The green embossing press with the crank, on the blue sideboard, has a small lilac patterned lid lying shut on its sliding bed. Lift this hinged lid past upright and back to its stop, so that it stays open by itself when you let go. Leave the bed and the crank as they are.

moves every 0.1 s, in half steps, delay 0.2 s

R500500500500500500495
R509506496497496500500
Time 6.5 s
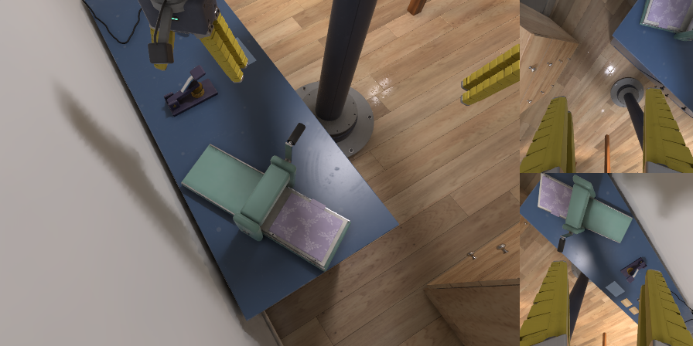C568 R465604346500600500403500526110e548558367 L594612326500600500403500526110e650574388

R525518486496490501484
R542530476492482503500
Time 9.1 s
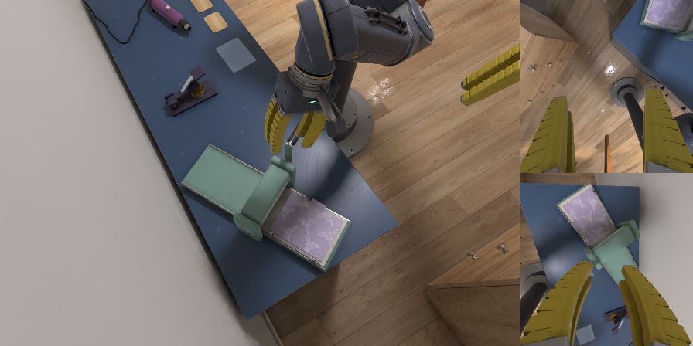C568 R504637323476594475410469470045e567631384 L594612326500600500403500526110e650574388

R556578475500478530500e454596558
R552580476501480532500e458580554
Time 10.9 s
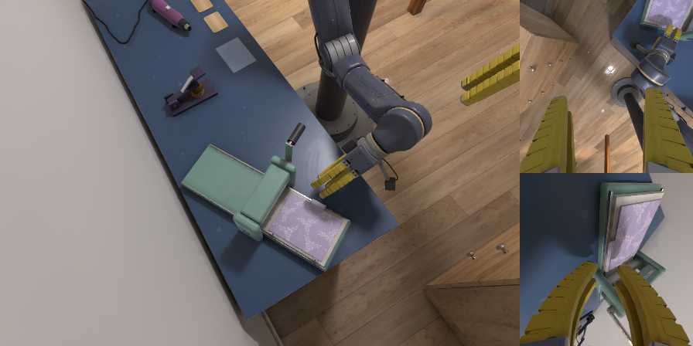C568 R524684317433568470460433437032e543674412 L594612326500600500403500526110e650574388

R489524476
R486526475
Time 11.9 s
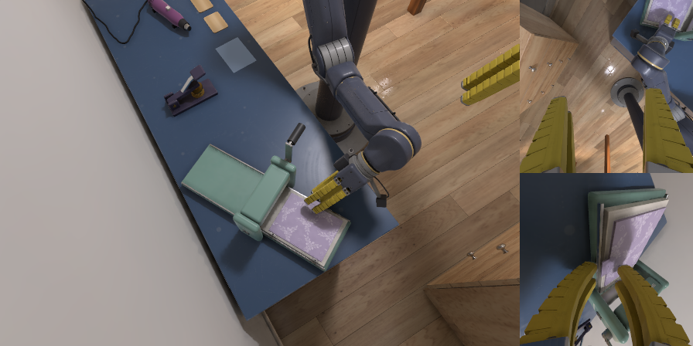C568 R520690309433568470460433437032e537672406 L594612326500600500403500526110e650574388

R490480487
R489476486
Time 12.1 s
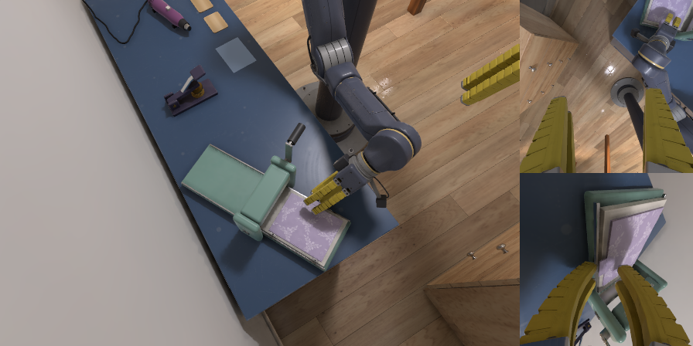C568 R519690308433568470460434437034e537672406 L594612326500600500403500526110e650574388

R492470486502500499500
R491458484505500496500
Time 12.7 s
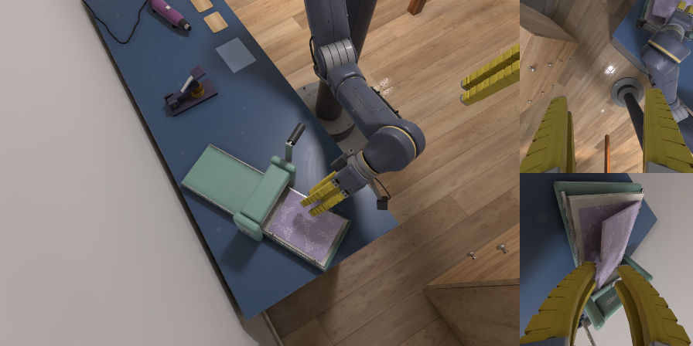C568 R516679304435571473459437435032e538666399 L594612326500600500403500526110e649574388

R465450444513500490500
R461460439513500490500
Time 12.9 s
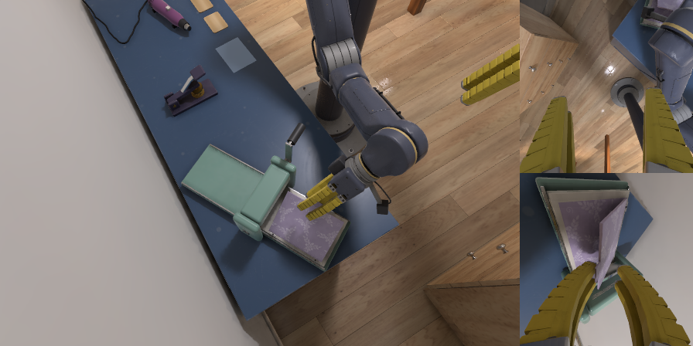C568 R514672300437574476457441432032e539660393 L594612326500600500403500526110e650574388

R460476435513498490500
R460492435511498492500
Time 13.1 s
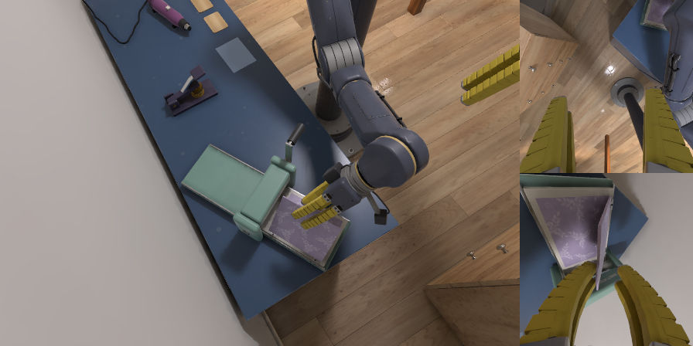C568 R509666292439577481454447428032e536648381 L594612326500600500403500526110e650574388

R464504442511498492500
R470512450510498493500
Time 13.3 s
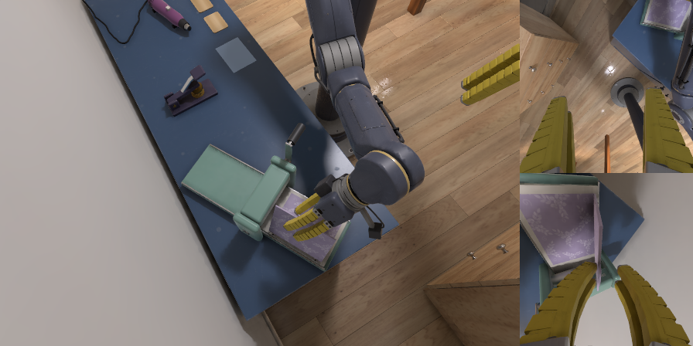C568 R506664287441579485453451426032e534643378 L594612326500600500403500526110e650574388

R477516460507498492500
R483514471505500494500
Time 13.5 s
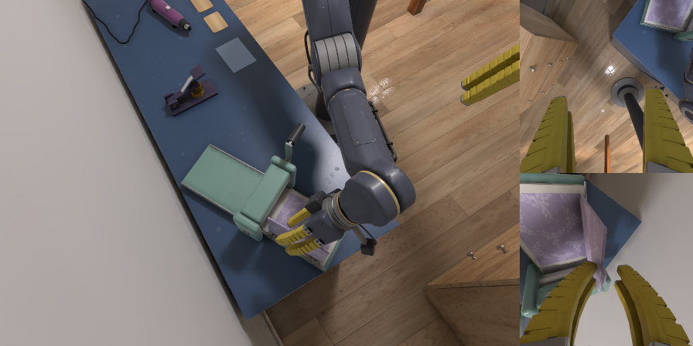C568 R502664280443582488452456424032e530634371 L594612326500600500403500526110e650574388

R487512480
R491510484502498496500
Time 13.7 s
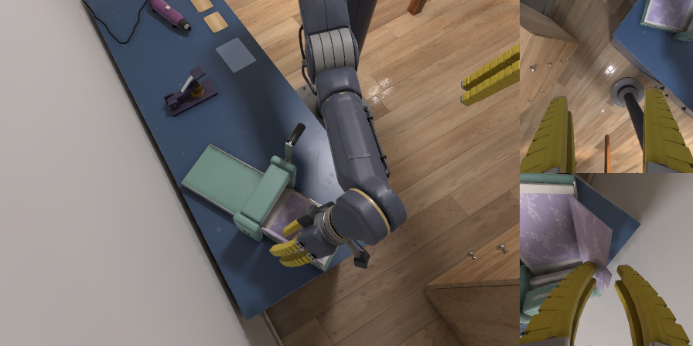C568 R499666276445583491451460423032e526625367 L594612326500600500403500526110e650574388

R494508492
hold
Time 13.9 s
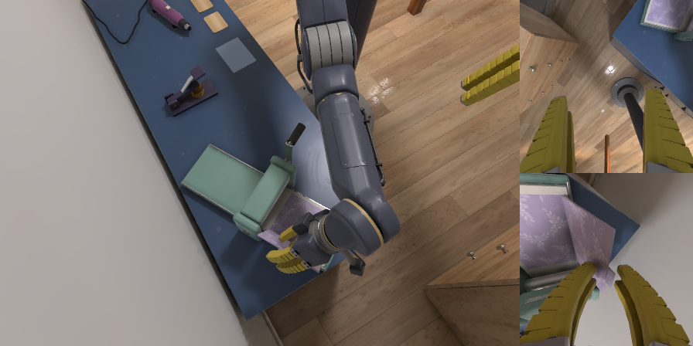C568 R497667273447584493450462422032e522617363 L594612326500600500403500526110e650574388

R502502499
hold
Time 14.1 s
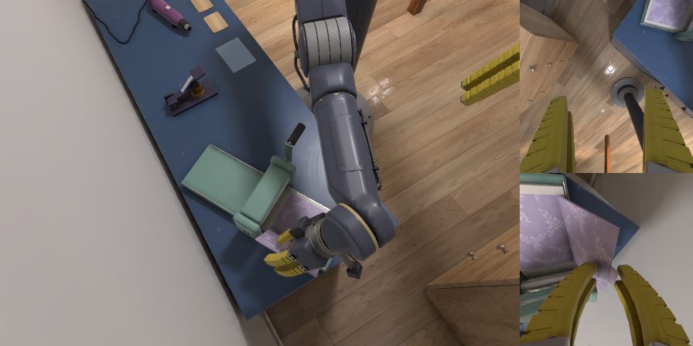C568 R496668272448585493450463422032e522616363 L594612326500600500403500526110e650574388

hold
hold
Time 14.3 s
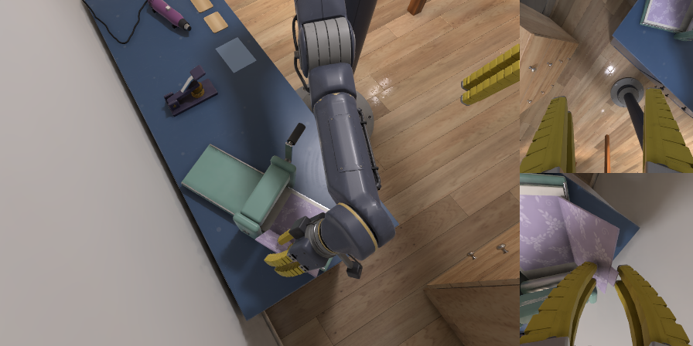C568 R497668272448585492451463422032e522616363 L594612326500600500403500526110e650574388

R500498500501502502520
R500496500501502502525
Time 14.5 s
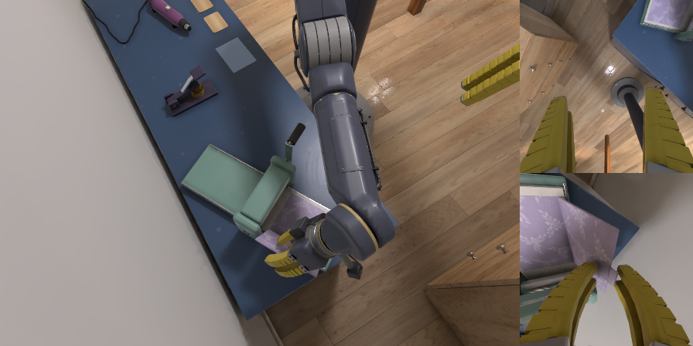C568 R497668272448585492451463422032e522616363 L594612326500600500403500526110e650574388

R500484500500500500500
R501474504499500498540
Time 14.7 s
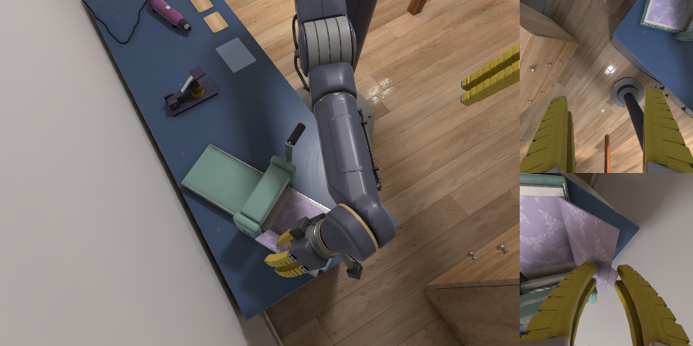C568 R497668272447585493450463422032e522614362 L594612326500600500403500526110e650574388

R507454512500500500540
R517440522500500500540
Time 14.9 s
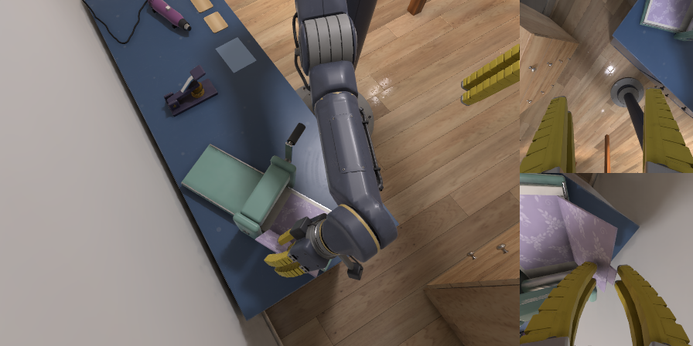C568 R497666272447585493450463422033e522614362 L594612326500600500403500526110e650574388

R525430536500500500540
R530428550501500502539
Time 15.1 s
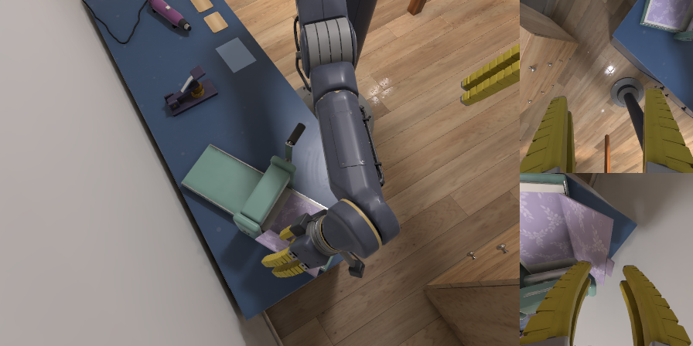C568 R497662273448585493450463422058e524618364 L594612326500600500403500526110e650574388

R532436551
R529448548
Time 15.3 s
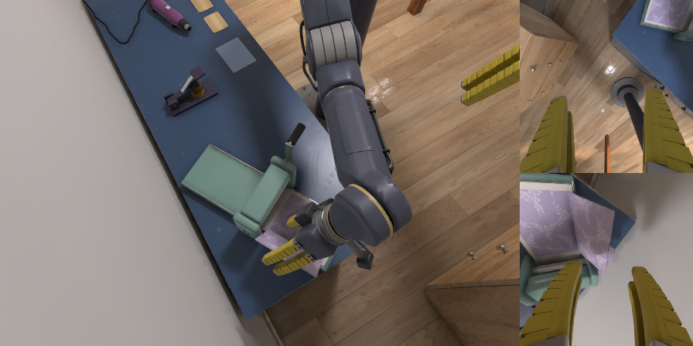C568 R500654277448585492450462422085e528623366 L594612326500600500403500526110e650574388

R519466535
R514480522
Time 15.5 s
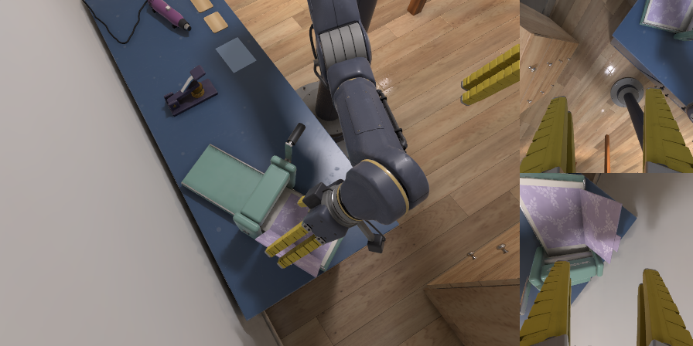C568 R503647283448585492451462422110e534626369 L594612326500600500403500526110e649574388

R507492510
hold
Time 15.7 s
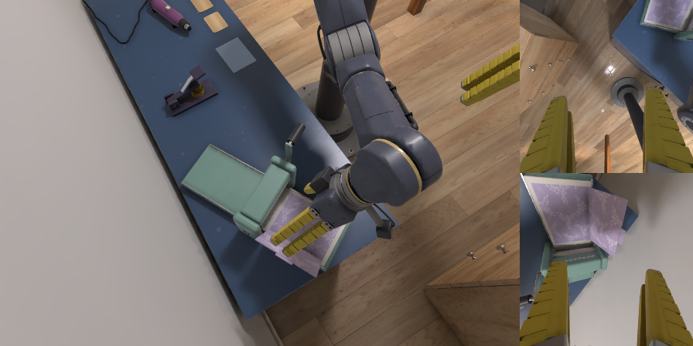C568 R506643287448585492451462422110e539628371 L594612326500600500403500526110e649574388

hold
R500498500
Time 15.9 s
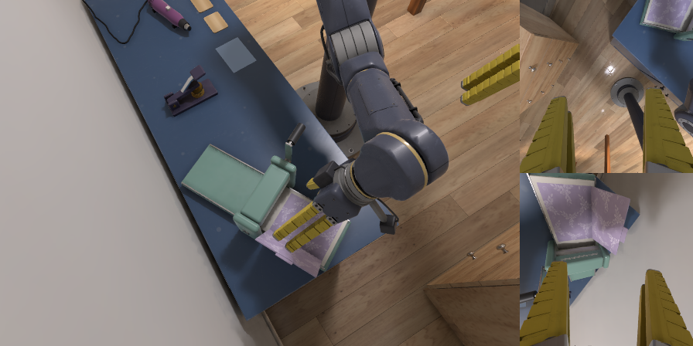C568 R506642288447585492451462422110e540628371 L594612326500600500403500526110e649574388

hold
hold
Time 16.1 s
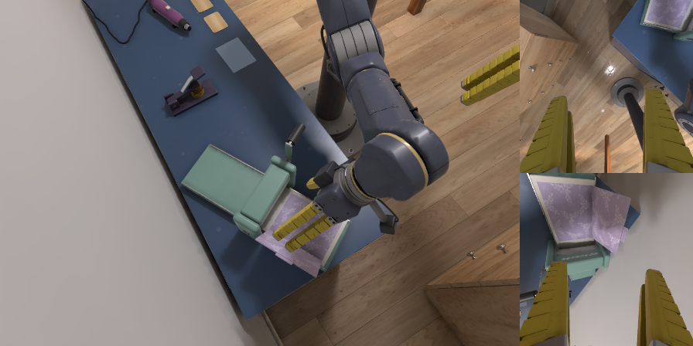C568 R506642288447585493451462422110e540628371 L594612326500600500403500526110e650574388

hold
hold
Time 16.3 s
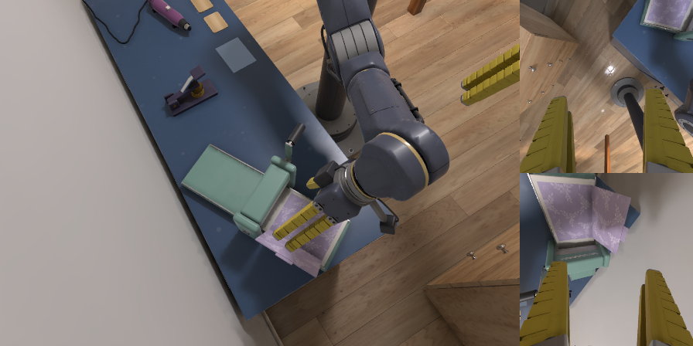C568 R506642288447585493450462422110e540628371 L594612326500600500403500526110e650574388

hold
hold
